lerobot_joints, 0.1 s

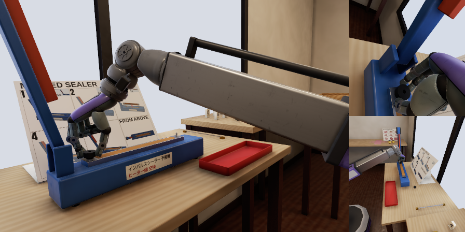R joints -21 110 277 19 -78 -31, 772 354 96, 0 -1 -100, 59 80 0, 22, tips 16 28 122, 23 66 123, 5 64 122, -8 30 74, -17 30 63. Torso joints 346. Base. Camera 275 528 236, 75 -65 -13, -66 -75 -4
{"j1.pos": -21.1, "j2.pos": 109.5, "j3.pos": 277.1, "j4.pos": 18.9, "j5.pos": -77.7, "j6.pos": -31.4, "grip.pos": 23, "thumb_x.pos": 16.3, "thumb_y.pos": 28.5, "thumb_z.pos": 121.9, "index_x.pos": 23.4, "index_y.pos": 66.0, "index_z.pos": 123.0, "middle_x.pos": 5.5, "middle_y.pos": 63.9, "middle_z.pos": 122.0, "ring_x.pos": -8.4, "ring_y.pos": 30.0, "ring_z.pos": 73.7, "little_x.pos": -16.6, "little_y.pos": 30.4, "little_z.pos": 63.4, "t1.pos": 345.6, "forward.pos": 0.0, "left.pos": 0.0, "turn_left.pos": 0.0}

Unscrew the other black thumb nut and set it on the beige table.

{"j1.pos": -23.9, "j2.pos": 109.9, "j3.pos": 260.2, "j4.pos": 5.5, "j5.pos": -73.5, "j6.pos": -8.4, "grip.pos": 24, "thumb_x.pos": 15.8, "thumb_y.pos": 28.0, "thumb_z.pos": 121.8, "index_x.pos": 22.9, "index_y.pos": 66.6, "index_z.pos": 123.0, "middle_x.pos": 5.7, "middle_y.pos": 64.9, "middle_z.pos": 122.0, "ring_x.pos": -8.4, "ring_y.pos": 30.2, "ring_z.pos": 74.0, "little_x.pos": -16.6, "little_y.pos": 30.3, "little_z.pos": 65.0, "t1.pos": 345.6, "forward.pos": 0.0, "left.pos": 0.0, "turn_left.pos": 0.0}
